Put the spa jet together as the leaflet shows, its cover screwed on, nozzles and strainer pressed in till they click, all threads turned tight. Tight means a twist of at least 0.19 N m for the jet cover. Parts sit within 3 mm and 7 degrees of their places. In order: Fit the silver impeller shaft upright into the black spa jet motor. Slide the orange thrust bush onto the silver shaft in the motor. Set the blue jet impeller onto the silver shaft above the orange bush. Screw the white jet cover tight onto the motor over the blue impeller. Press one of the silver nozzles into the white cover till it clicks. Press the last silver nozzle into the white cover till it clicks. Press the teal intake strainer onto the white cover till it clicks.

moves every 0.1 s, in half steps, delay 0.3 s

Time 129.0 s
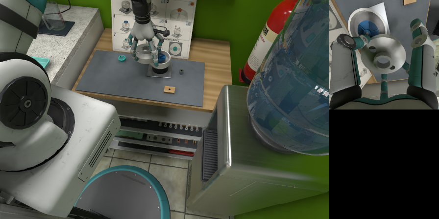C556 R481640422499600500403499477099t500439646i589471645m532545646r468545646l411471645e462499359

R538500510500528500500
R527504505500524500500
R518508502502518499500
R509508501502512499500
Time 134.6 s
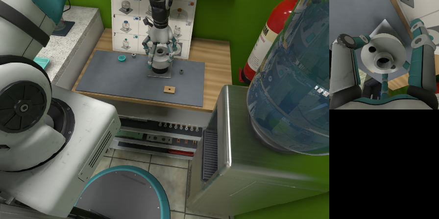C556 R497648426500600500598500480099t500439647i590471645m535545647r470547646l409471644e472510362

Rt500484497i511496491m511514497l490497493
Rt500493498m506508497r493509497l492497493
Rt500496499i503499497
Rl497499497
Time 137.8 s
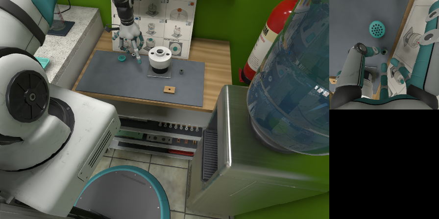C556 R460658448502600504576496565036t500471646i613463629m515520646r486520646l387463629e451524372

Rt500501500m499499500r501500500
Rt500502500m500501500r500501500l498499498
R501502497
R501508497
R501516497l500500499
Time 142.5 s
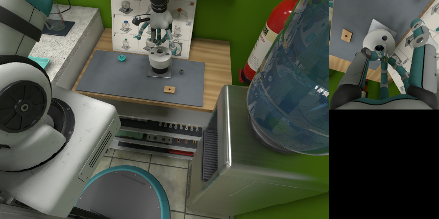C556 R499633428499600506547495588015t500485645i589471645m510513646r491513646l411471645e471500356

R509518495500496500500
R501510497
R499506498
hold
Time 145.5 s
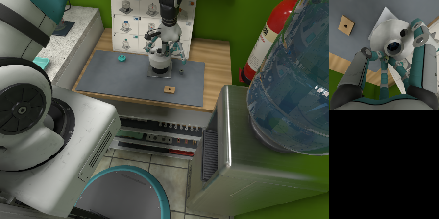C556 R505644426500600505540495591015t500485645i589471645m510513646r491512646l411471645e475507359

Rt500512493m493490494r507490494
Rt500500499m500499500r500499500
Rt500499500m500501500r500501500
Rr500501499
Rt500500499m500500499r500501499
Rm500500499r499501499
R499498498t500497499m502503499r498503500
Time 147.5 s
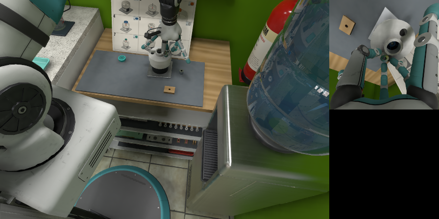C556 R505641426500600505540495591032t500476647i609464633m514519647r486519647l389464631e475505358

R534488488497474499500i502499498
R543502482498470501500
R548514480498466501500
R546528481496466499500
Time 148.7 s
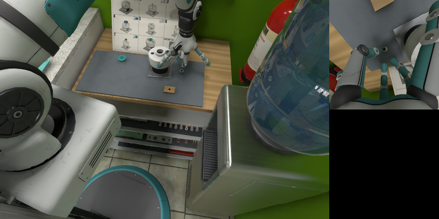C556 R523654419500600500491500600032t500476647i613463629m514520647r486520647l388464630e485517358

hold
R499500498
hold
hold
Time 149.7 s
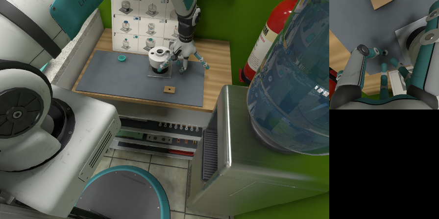C556 R523659419500600500490500600032t500476647i613463629m514520647r486520647l388464630e486522359

R501522497
R501516497
R499508498
R499504498
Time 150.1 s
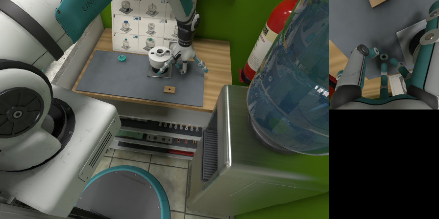C556 R523666420500600500490500600032t500476647i613463629m514520647r486520647l388464630e487528361

hold
hold
hold
Rt500504500m498497500r502497500
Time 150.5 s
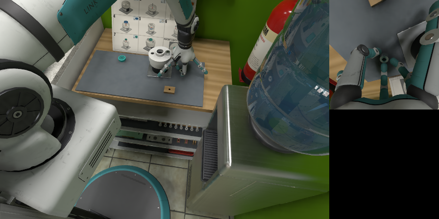C556 R523667420500600500490500600032t500476647i613463629m514520647r486520647l388464630e487529361

Rt500505500m497496500r503496500
Rt500505500m497495500r503496500
Rt500505500m497495500r503496500
Rt500505500m497495500r503496500
Rt500505500m496495500r503496500
Rt500500499m499499499
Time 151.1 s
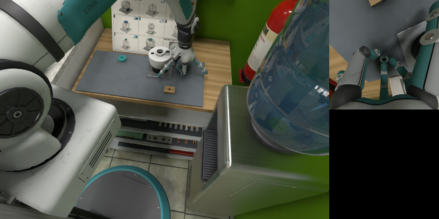C556 R523667420500600500490500600024t500480647i613463629m512516647r488516647l388464630e487529361

Rt500511494i498501502m494491494r506492495l502500502
Rt500521487i494502505m489484488r510486489l506502505
Rt500527481m485480484r514481484
Rt500526482i494502505l506502505
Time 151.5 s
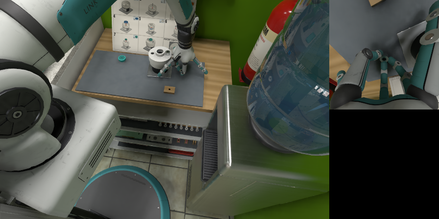C556 R523667420500600500490500600019t500482648i613463629m510514648r490514648l388464630e487529361

Ri494502505r513482486l506502505
Ri494502505m486480484l506502505
Ri494502504l506502504
Ri494502504l505502504
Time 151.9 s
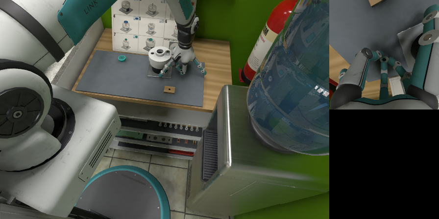C556 R523667420500600500490500600015t500485646i607465634m509513647r491513646l394465635e487529361

R499490498i494502504l504501503
R499476498i493502504l504501502
R499456498i493502504l499500499
R497436499l499500499
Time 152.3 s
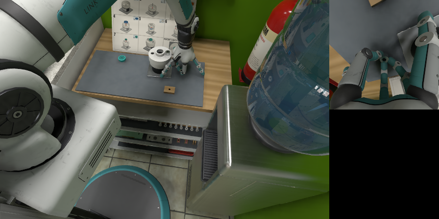C556 R523667420500600500490500600015t500485646i600468639m509513647r491513646l400468640e487529361

R491418499500498500500i496502502l502501501
R484406502
R474402505500496500500
R460406508i499500501m486479484l503501502
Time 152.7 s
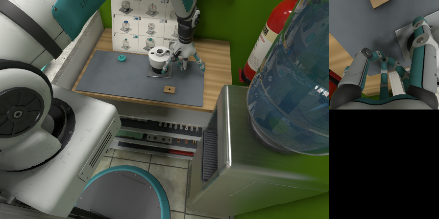C556 R522658420500600500490500600015t500485646i592470644m509513647r491513646l402468641e486521359

R445418512498496501500
R428436513498494501500
R417462518500492500500
R413488519500492500500
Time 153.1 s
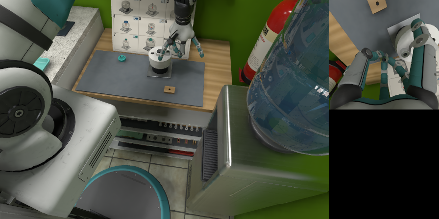C556 R516638421500600501488499599015t500485646i590471645m509513647r491513646l406470643e480505355

R421508516499494503500i501500499l499500499
R433524514501494502500
R452532509501494502500
R472532504i499500500l502500501
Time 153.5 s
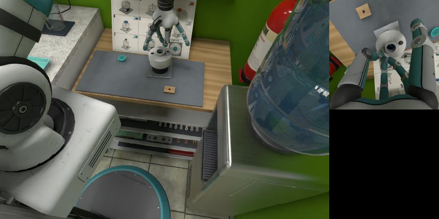C556 R499629425501600500483500599015t500485646i590471646m509513647r491513646l407470644e470498355

R487526500500498500500
R495518498
R499510498
hold
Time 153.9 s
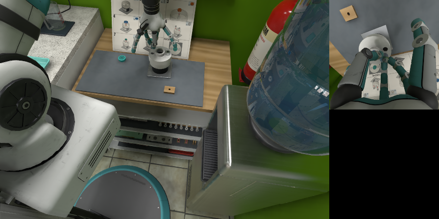C556 R488635428500600500479500598015t500485646i590471645m509513647r491513646l407470643e465501359

R501502497
hold
hold
hold
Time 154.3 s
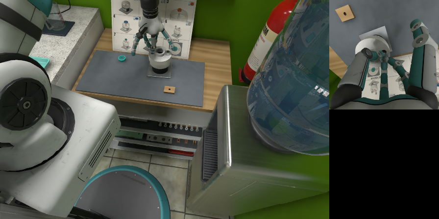C556 R487639428500600500479500598015t500485646i589471645m509513647r491513646l409470645e465503360

R503502497503500501500
R502508495503500503500
R502512495
R501510497
R501508497
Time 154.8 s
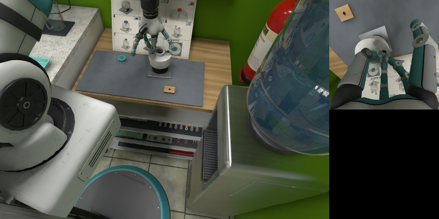C556 R487639428500600500479500598015t500485646i589471645m509513647r491513646l409470645e466503360

R501506497
R501506497
R501508497
R501512497t500524483m487479484r513481485
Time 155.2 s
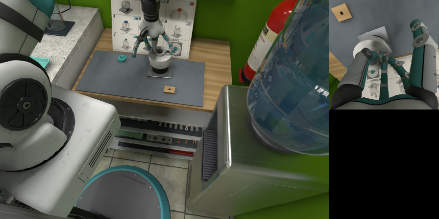C556 R487642428499600501479499598015t500485646i589471645m509513647r491513646l409470645e466504361

R501516497
R501518497
R501518496
R501514496t500525484r512482486
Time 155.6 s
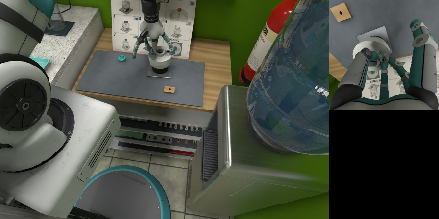C556 R487643428499600501479499598015t500484646i589471645m510513646r491512646l409470645e466506361

R501514496t500525483m485481485
hold
hold
R501508496
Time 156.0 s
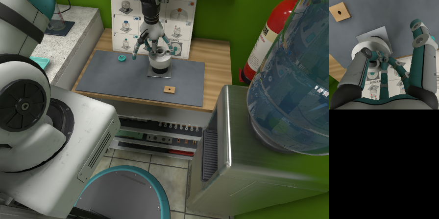C556 R487644428499600501479499598015t500484646i589471645m510512646r492512645l409470645e467506362

R501502496
R501500496
R501496496
R501494497
R501494497
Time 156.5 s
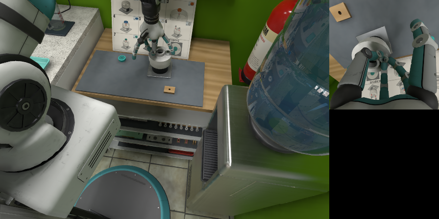C556 R487644428499600501479499598015t500484646i589471645m509513646r491512646l409470645e467506361

R501494497502500499500
hold
R501494497
hold
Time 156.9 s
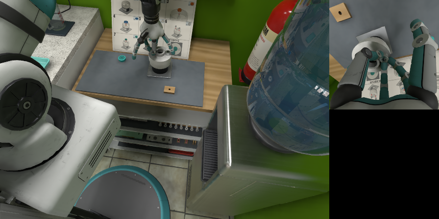C556 R487644428499600501478499598015t500484646i589471645m509513646r491512646l409470645e466505361

Rt500519488m489485489r510486490
Rt500507497m496495497r504495497
Rt500499500m500501500r500501500
hold
Rt500500499m500500499r500500499
Rt500500499m500500499r500500499
Rt500498499m501502499r498502499
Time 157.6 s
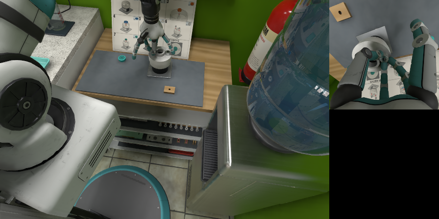C556 R487643428499600501478498598018t500483647i589471645m510514647r491513647l409470645e466505361

Rt500495500i508497496m503504500r496504500l493498496
Rt500495500i515495491m503504500l487496492
Rt500498501i516495490r498503501l487496492
Ri514495490m501501500l489496492
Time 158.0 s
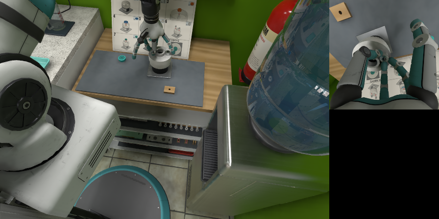C556 R487643428499600501479498598022t500480646i589471645m511516646r489515646l409470645e466505361

Ri509497493l492497493
Ri507498494
Rl494498494
Rl493498493
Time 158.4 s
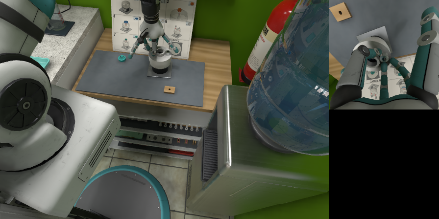C556 R487643428499600501479498598030t500477647i607465634m514519647r487518646l393465635e466505361

R501496497t500498500m501501500r499501500
R501484497t500495500m503504500r497504500
R499472498t500491500m505507500r495507500l496499496
R490468502500504500500t500491500m505507500r494507500
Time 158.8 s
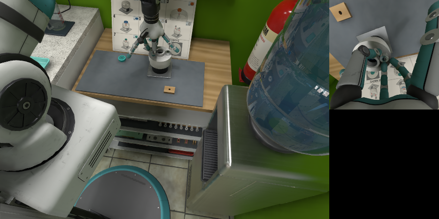C556 R487643428499600501479498598030t500477647i612464630m514519647r487518646l392464633e466505361

R477468506500508500500
R456478514500510500500r498503500
R436488523500512500500
R419500530498514501500
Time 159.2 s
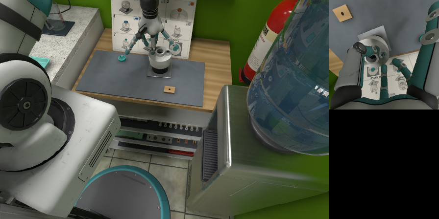C556 R485637428499600501482498598048t500467647i612464629m519526646r481526646l391464633e464501359

R412510532498516501500
R409520531500516500500
R413528530500516500500
R423538528500514500500
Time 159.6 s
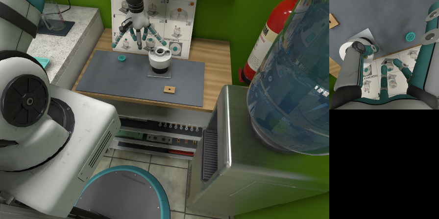C556 R470637434499600500491499600051t500466647i612464629m519527647r480527646l391465633e458502361

R436548523500512500500
R454550515501510502500
R471548508503506501500
R487542505502504499500
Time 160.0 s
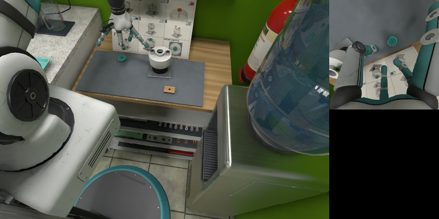C556 R452644441500600500502500600051t500466647i612464629m519527647r480527646l391465633e448509367

R494534500500504500500
R497522499
R501512497
R501506497
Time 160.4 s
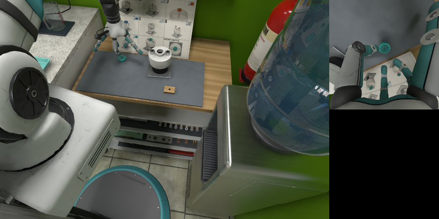C556 R446655443501600500507500600051t500466647i612464629m519527647r480527646l391465633e444519371

R501502497
hold
hold
R501506497
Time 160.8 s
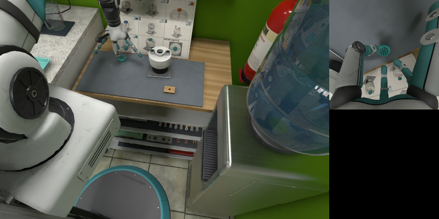C556 R446658443500600500508500600051t500466647i612464629m519527647r480527646l391465633e444522372

R501514497
R501522496
R501528496
R501528497
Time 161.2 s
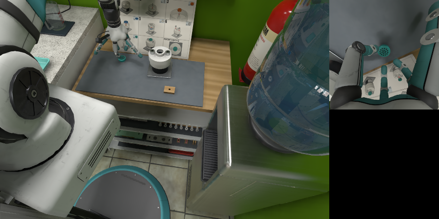C556 R446660443500600500508500600051t500466647i612464629m519527647r480527646l391465633e444523372

R501524497
R501518497
R501510497
R501504497
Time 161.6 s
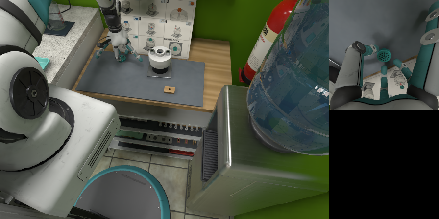C556 R446666443500600500508500600051t500466647i612464629m519527647r480527646l391465633e444527373

hold
hold
hold
Rt500504500m498497500r502498500
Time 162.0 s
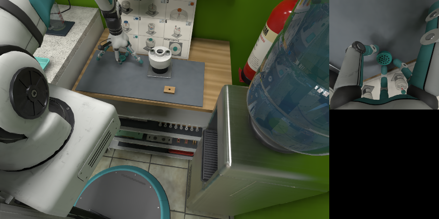C556 R446668443500600500508500600051t500466647i612464629m519527647r480527646l391465633e444530374

Rt500505500m497496500r503496500
Rt500505500m497496500
Rt500505500m497496500r503496500
Rt500505500m497496500r503496500
Rt500505500m497496500r503496500
Rt500501500m500499500r501498500
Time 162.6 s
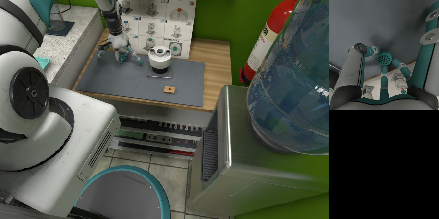C556 R446668443500600500508500600042t500471647i612464629m517524647r483524646l391465633e444530374

Rt500510495i498500502m495493496r505493496l498499498
Rt500520489i496501504m489486491r510486491l501500500
Rt500526484i494502505m486480487r514481487l503501503
Ri494502505l505502504
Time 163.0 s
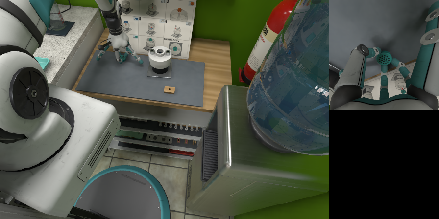C556 R446668443500600500508500600036t500474647i612464629m516521647r485521647l391465633e444530374

Ri494502505l504502503
Ri494502505l504501503
Ri494502504l505502503
Ri494502504l505501503
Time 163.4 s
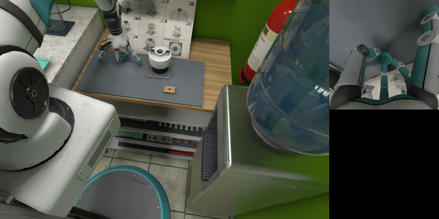C556 R446668443500600500508500600033t500477646i606465635m514520646r486521646l396466637e444530374

R501490497i495502503
R501478497i494502504l504501503
R503458497
R505440496
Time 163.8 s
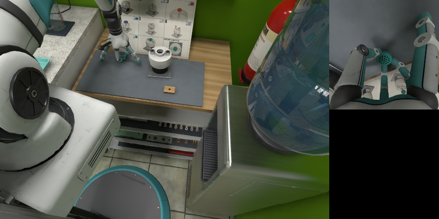C556 R446668443500600500508500600033t500477646i599468640m514520646r486521646l402468641e444530374

R515424495l497499498
R529416487
R545416484
R558422479
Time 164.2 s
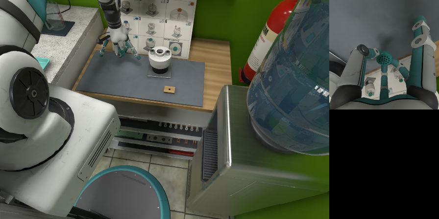C556 R446658443500600500508500600033t500477646i594469643m514520646r486521646l405469643e444523372

R568434475
R577444472500502500500
R585456469
R589466470
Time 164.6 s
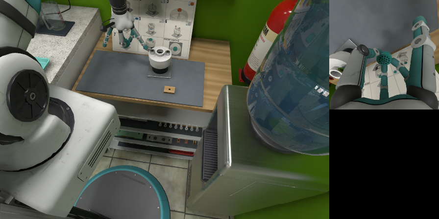C556 R457640439500600500508500600033t500477646i594470644m514520646r486521646l401467640e449508366

R589478470
R588488468
R581498470500502500500
R568506475
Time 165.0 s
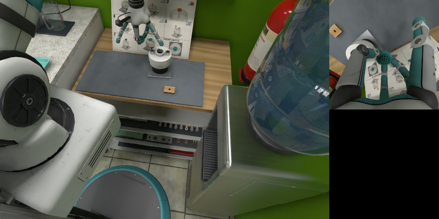C556 R478631432500600500509500600033t500477646i594470644m514520646r486521646l401467640e460499359

R551514481
R536520487
R520520491
R507516495
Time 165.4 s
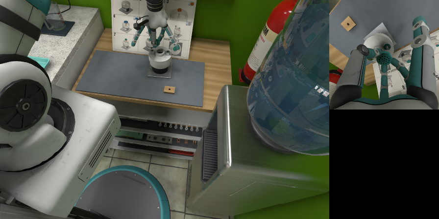C556 R492632428499600500509500600033t500477646i594470644m514520646r486521646l401467640e467499357

R501508497
R499504498
R499502498
hold
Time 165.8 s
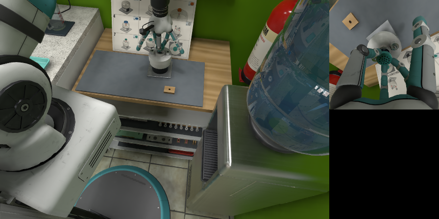C556 R496637427500600500509500600033t500477646i594470644m514520646r486521646l401467640e470502358

hold
hold
R501502496
R501506496503500501500
R501506497
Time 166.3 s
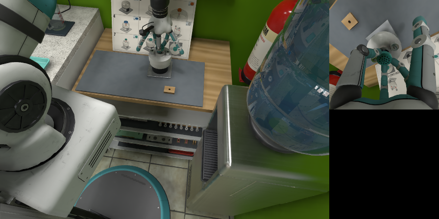C556 R496637427500600500509500600033t500477646i594470644m514520646r486521646l401467640e470503358

R501504497t500523486m486480487r512481488
R501504497
R501504497
R502506499
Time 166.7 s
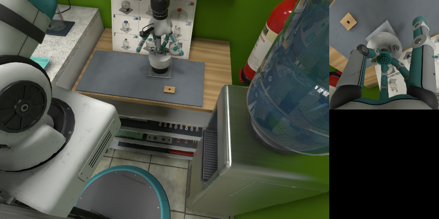C556 R496639427499600501509499600033t500477646i594470644m514520646r486521646l401467640e470503359

R501508497
R501510497
R499512498
R499516496
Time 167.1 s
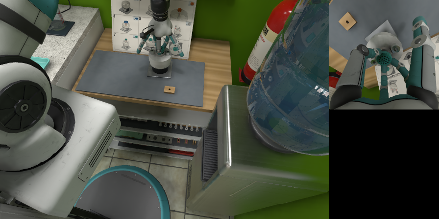C556 R496640427499600501509499600033t500476646i594470644m514520646r485520646l401467640e470504359

R501520496
R501520496
R501520496t500525486m487482489
hold
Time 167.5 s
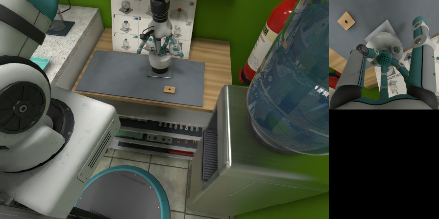C556 R496641427500600502509498600032t500476646i594470644m514520646r486520645l401467640e471505360

hold
R501512496
R501504496
R501500496
R501496496
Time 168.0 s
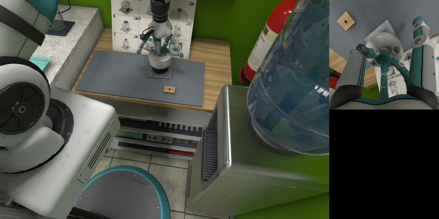C556 R496641427499600502509498600032t500476645i594470644m514520646r485520645l401467640e471506360

R501494496
R501492497
hold
Rm487481487r513482488
